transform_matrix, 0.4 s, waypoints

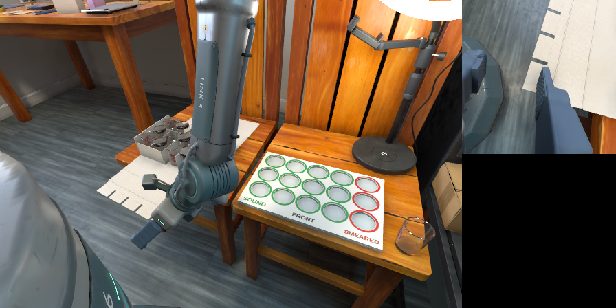R 235 273 439, -37 52 -77, 82 58 0, 69. Base. Camera 249 -139 901, 31 72 -62, 90 -44 -7
matrix: -0.443 0.816 -0.371 0.235 0.626 0.578 0.523 0.273 0.642 0.000 -0.767 0.439; gripper: 0.069
base: 0.000 0.000 0.000

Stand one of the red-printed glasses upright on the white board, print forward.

matrix: -0.443 0.816 -0.372 0.310 0.629 0.579 0.520 0.294 0.639 -0.004 -0.769 0.525
